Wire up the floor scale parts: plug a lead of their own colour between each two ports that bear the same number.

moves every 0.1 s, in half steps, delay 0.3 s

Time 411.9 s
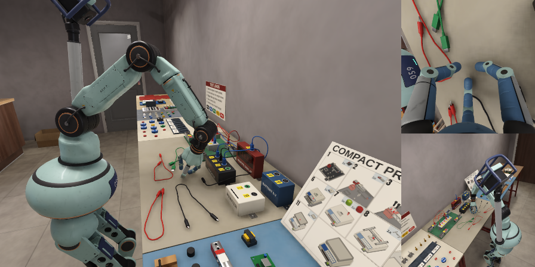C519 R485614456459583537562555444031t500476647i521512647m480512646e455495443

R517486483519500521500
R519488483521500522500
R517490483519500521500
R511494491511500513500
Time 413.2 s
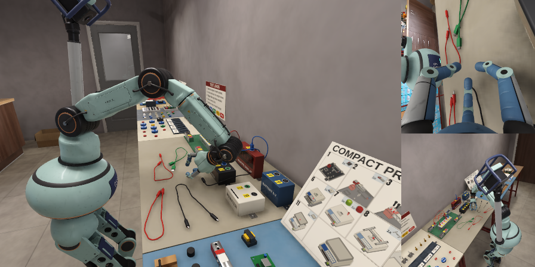C519 R491608451440559554544580461031t500476647i521512647m479512646e465514433

R519494461492534493500
R519494463492536495500
R519492463490536495500
R519492463490534495500
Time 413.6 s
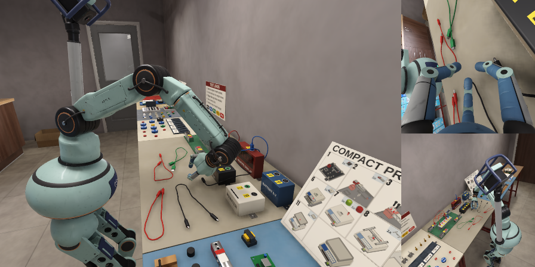C519 R496607442459564564534577445031t500476647i521512647m479512646e461510427

R519494463492534495500
R519494463492534495500
R517494465492532495500
R510496479494518496500
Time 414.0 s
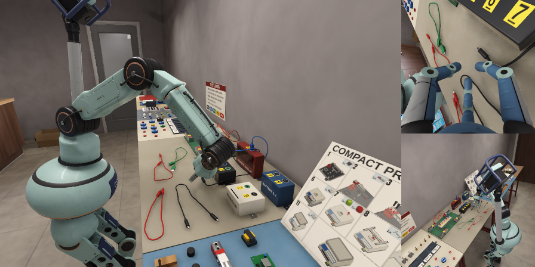C519 R500606435476569568521572434031t500476647i521512647m479512646e457505421

R502498494498506498500
hold
hold
hold
